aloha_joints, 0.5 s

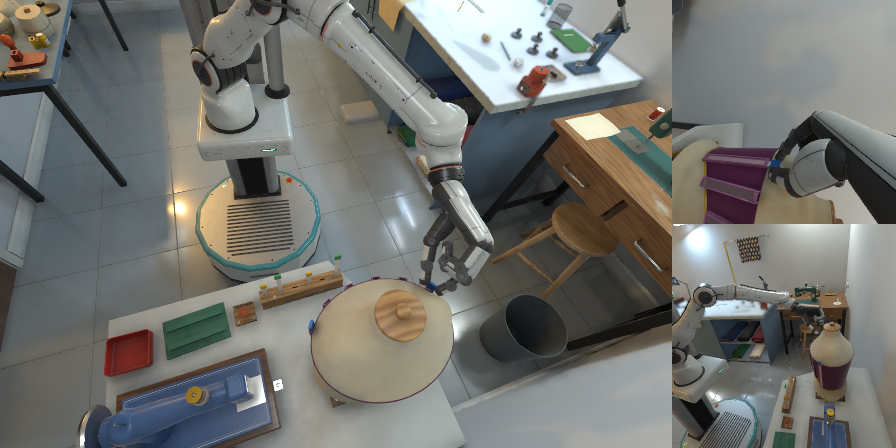R joints -43 38 74 -81 46 15, 758 410 311, 54 -53 -65, 72 70 3, 0, tips 30 54 177, 31 88 179, 9 62 106, -14 57 94, -30 54 89. Torso joints 509. Camera 949 143 881, -52 15 -84, 17 98 7
[-0.752, 0.666, 1.286, -1.408, 0.801, 0.269, 0.00, 0.030, 0.054, 0.177, 0.031, 0.088, 0.179, 0.009, 0.062, 0.106, -0.014, 0.057, 0.094, -0.030, 0.054, 0.089, 0.509]

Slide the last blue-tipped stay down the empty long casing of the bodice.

[-0.753, 0.665, 1.286, -1.403, 0.801, 0.265, 0.05, 0.034, 0.048, 0.177, 0.031, 0.091, 0.178, 0.009, 0.062, 0.106, -0.014, 0.057, 0.095, -0.030, 0.054, 0.089, 0.509]
